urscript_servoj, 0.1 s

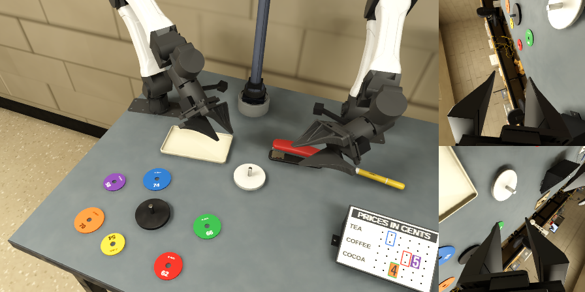R joints 44 -29 144 14 87 53, 253 -53 114, 52 57 -63, -7 77 64, 44. L joints 4 -29 153 -9 44 51, 319 136 150, 58 -76 -30, 10 43 -90, 54. Camera 854 60 711, -68 -14 -72, -19 98 -1
servoj([0.7690, -0.5079, 2.5098, 0.2526, 1.5216, 0.9300]) # right
rq_move(107) # right
servoj([0.0677, -0.4980, 2.6710, -0.1591, 0.7717, 0.8900]) # left
rq_move(71) # left

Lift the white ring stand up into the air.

servoj([0.8605, -0.4492, 2.4781, 0.2355, 1.6226, 0.8726]) # right
rq_move(106) # right
servoj([0.0856, -0.4464, 2.6615, -0.2203, 0.7453, 0.9381]) # left
